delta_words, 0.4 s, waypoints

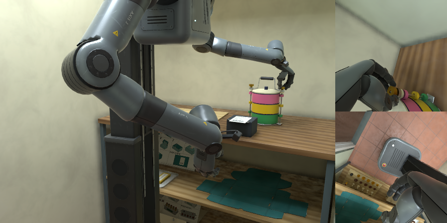R 157 358 879, 46 36 81, -38 91 -18, 35, tips 17 21 124, 26 72 125, 6 73 124, -15 73 121. L 592 198 1488, -12 95 27, -92 -1 -38, 16, tips 17 -32 122, 25 -65 124, 6 -64 123, -13 -40 59. Base. Camera 1244, 0 21 98, 100 1 0

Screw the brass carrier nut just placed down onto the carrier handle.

R right 0 close 1t500500500i500500500m500500500r500500500 L left 1 down 1 away 1 cw 14 close 15t503480493i499513496m500511496r500498498 B500500500
